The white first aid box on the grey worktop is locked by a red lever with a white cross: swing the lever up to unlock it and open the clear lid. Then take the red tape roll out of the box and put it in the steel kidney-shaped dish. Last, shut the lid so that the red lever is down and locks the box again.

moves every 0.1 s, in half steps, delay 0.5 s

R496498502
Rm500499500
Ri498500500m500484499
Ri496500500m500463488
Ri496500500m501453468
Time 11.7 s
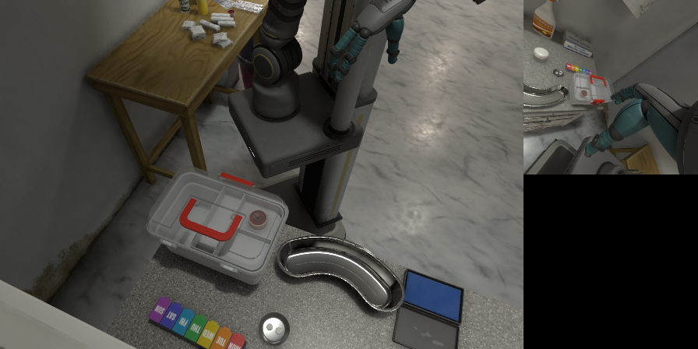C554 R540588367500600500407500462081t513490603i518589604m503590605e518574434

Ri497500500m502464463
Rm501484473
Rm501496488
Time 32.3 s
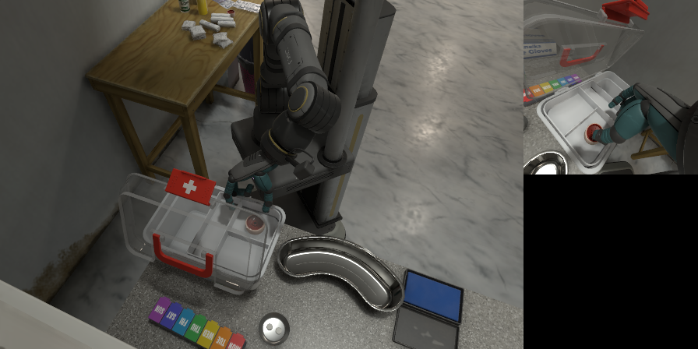C554 R494642335500597474400503510032t512509604i513570606m505537562e510606425

hold
hold
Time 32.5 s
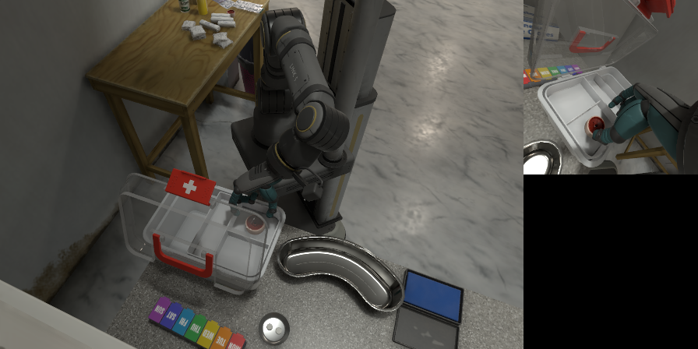C554 R496646334499599486400500507032t512509604i513570606m505537562e511608420

R497516503t500506500i500496500
R497530503498498499500
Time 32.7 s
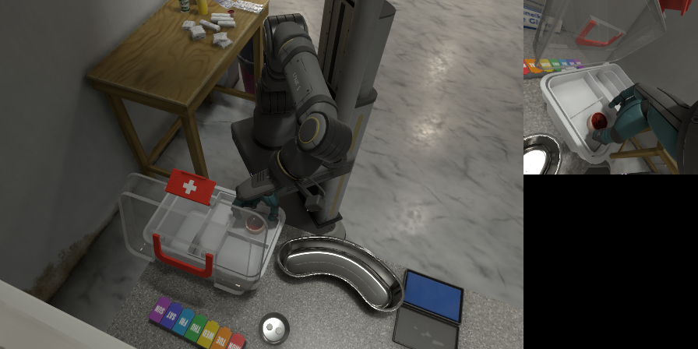C554 R496648334499599490400500506032t512509604i513570606m505537562e512609418

R499536504i500496500
R499532502t500504500i500495500
R499522502t500504500i500495500
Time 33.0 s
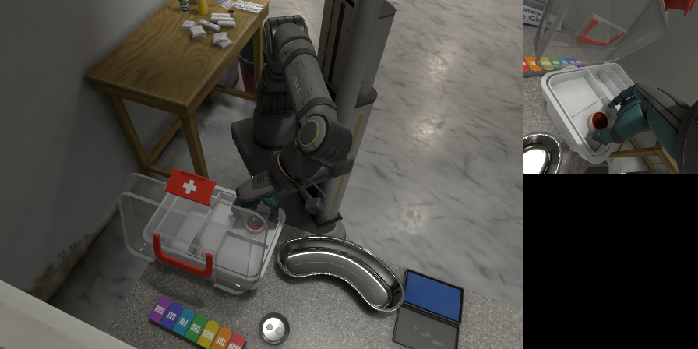C554 R496648334499600490400500506032t512509604i513570606m505537562e512609418

R497514500t500504500i500494500
Rt500501500i500497500
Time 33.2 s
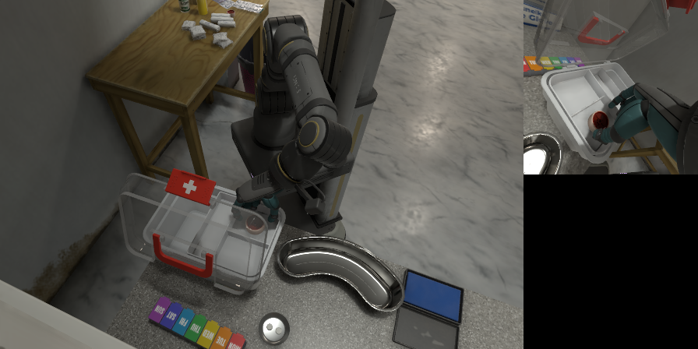C554 R496650335499600490400500506027t512513604i513567606m505537562e512609418

Rt501505499i501493499m500500499
Rt501509498i501490498m500500497
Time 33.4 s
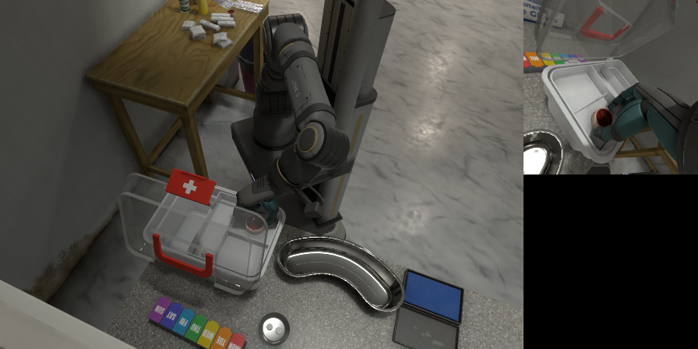C554 R496653335499599490400500505024t512515604i513565606m505537562e511609419

Rt501511498i501489498
Rt501512498i501488498m500500497
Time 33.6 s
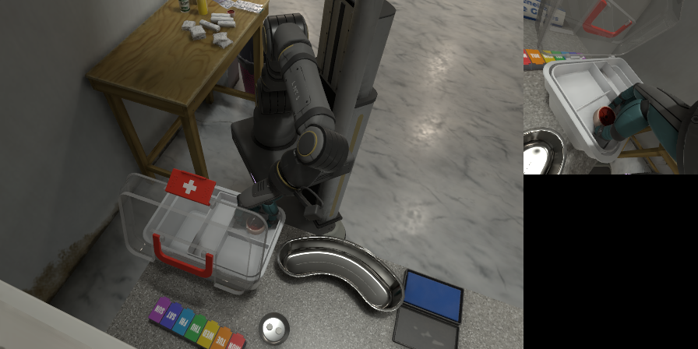C554 R496655335499599490400500505022t512516605i512563606m505537562e511609419

R499496502m500500497
R499480502
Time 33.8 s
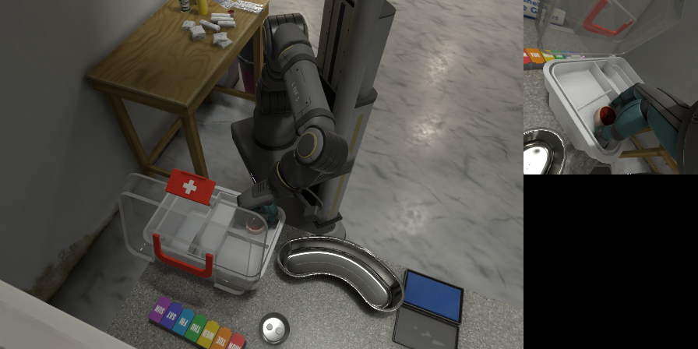C554 R496655335499599490400500505021t512516605i513563606m505537562e511609419

R503458500500498500500m500500497
R522438495500494500500
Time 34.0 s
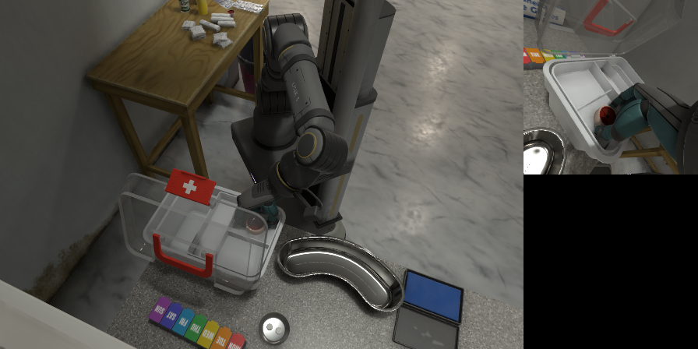C554 R496655335500599490400500505020t513516604i513562605m505537560e511609419

R550430487500490500500
R583446476500488500500m500500498
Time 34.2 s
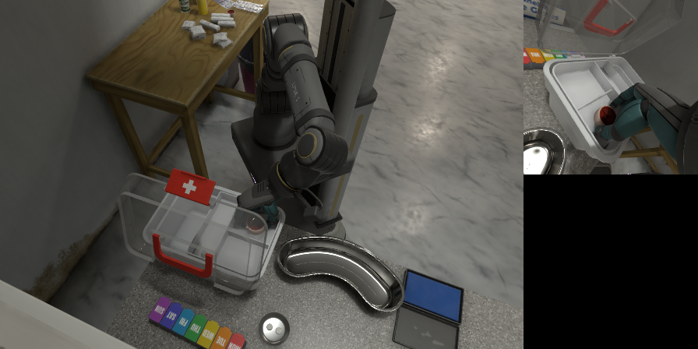C554 R496655335500599490400500505020t513516604i513562606m505537558e511609419

R609472466500486500500
R623504462500486500500
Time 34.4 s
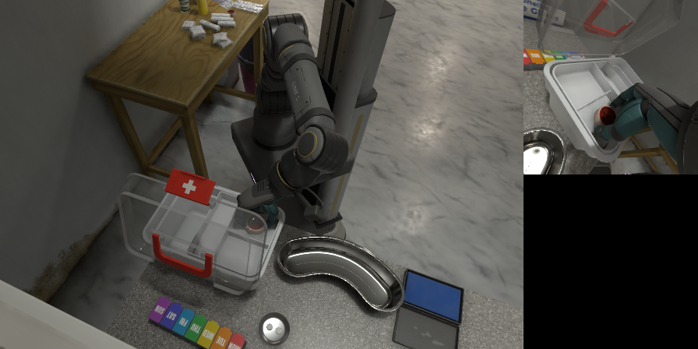C554 R496653334500599490400500505020t513516604i513562606m505537556e511609419

R623530462500486500500m500501499
R608552468500486500500
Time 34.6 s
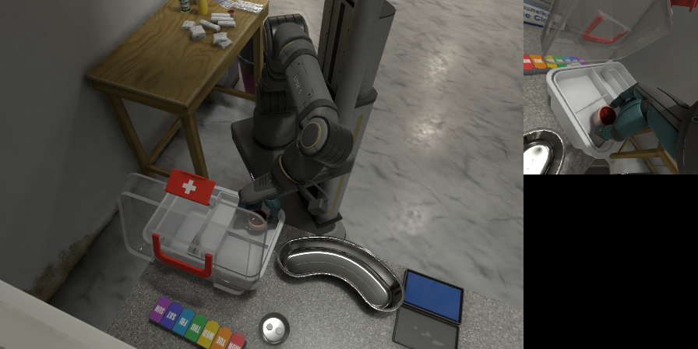C554 R499647333500599490400500503020t513516604i513562606m505537555e512609417

R589566475498488499500
R561566483498490499500
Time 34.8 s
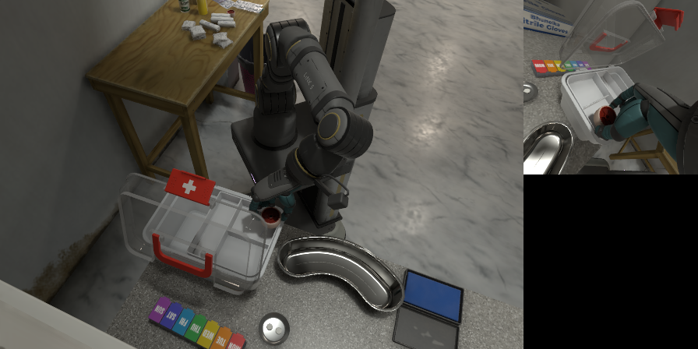C554 R508643331500599490400500499020t513516604i513562606m505537554e515612413

R539558491498492499500
R518536494
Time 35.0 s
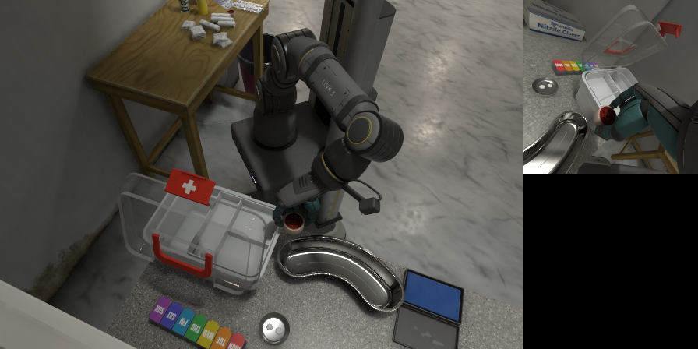C554 R519645327500599490400500495020t513516604i513562606m505537554e519615409

R507518498
hold
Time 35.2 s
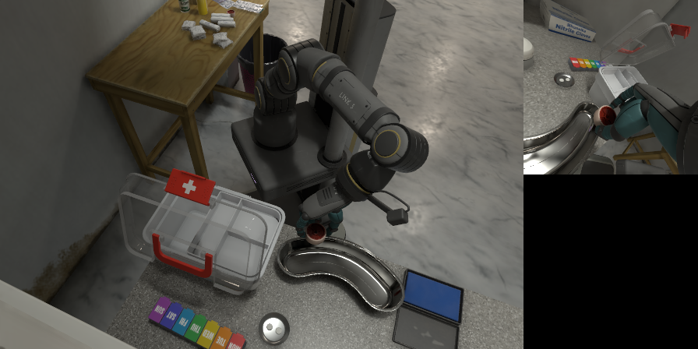C554 R527650324500599490400500491021t513516604i513562606m505538553e522618406

hold
hold
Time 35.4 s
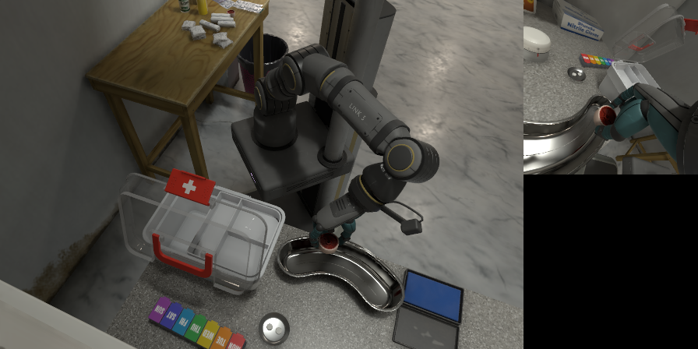C554 R531656323501599490401500489021t513516604i513562606m505538553e523619405

hold
hold
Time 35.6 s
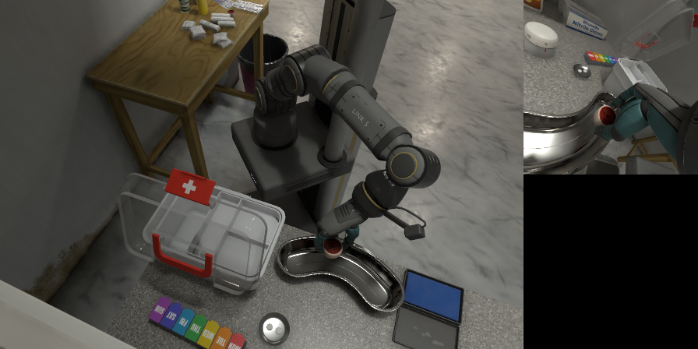C554 R532658323501599489401500488021t513516604i513562606m505538553e524619405

R496498502
hold
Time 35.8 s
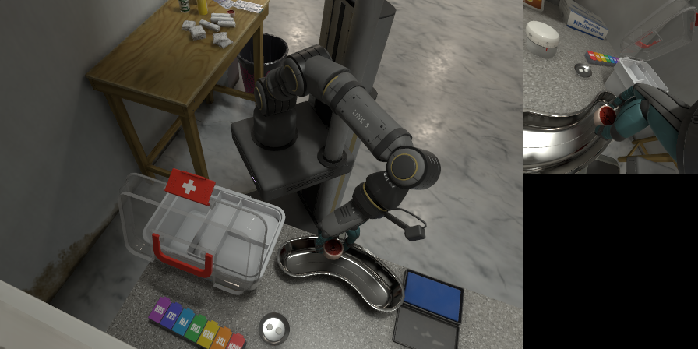C554 R532658323501599489401500487021t513516604i513562606m505538553e524619405

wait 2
R499514504
R501532506
R501550506
R499560504
R497558503
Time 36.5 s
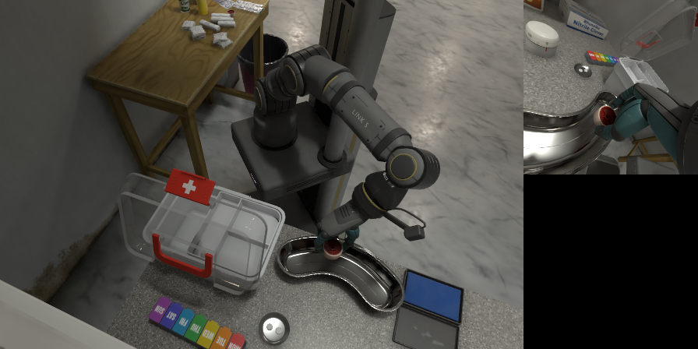C554 R532658323501599489401500487021t513516604i513562606m505538553e523619405

R499552502
R499540502
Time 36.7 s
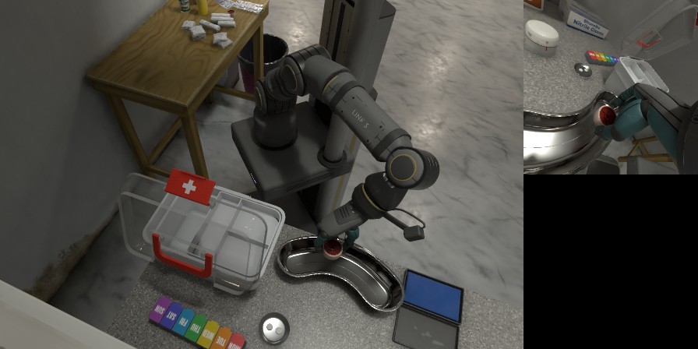C554 R532660323501599489401500487021t513516604i513562606m505538553e523619405

R499530502
hold
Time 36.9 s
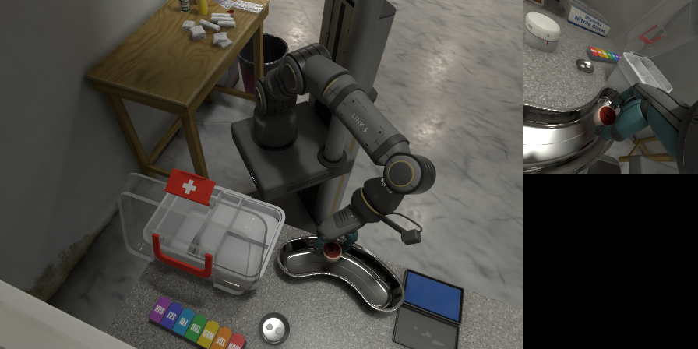C554 R533665323501599489401500487021t513516604i513562606m505538553e523618405

hold
hold
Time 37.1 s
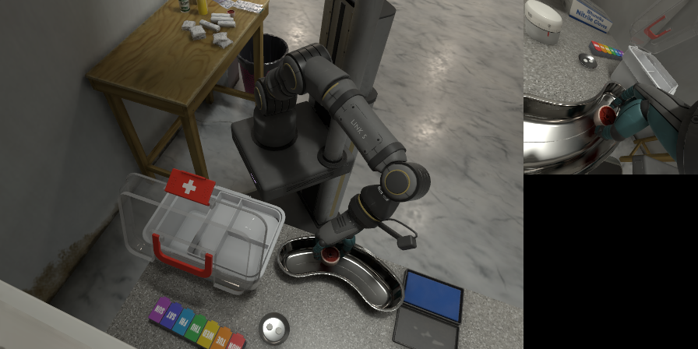C554 R533670324501599489401500488021t513516604i513562606m505538553e523619405

hold
R497500500t500509498i501491498
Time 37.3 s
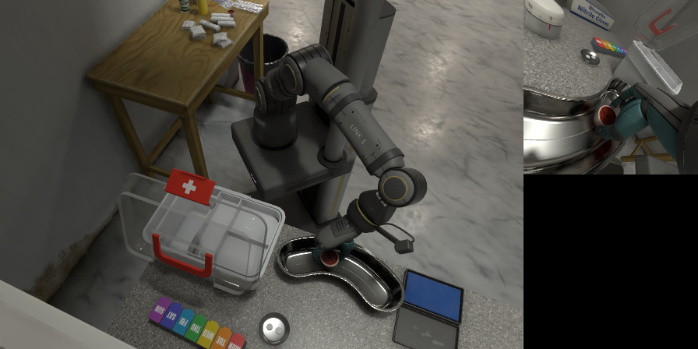C554 R533673324501599489401500487021t513516604i513562606m505538553e523619405

R497502500t500503500i500497500
Rt500499500i500501500
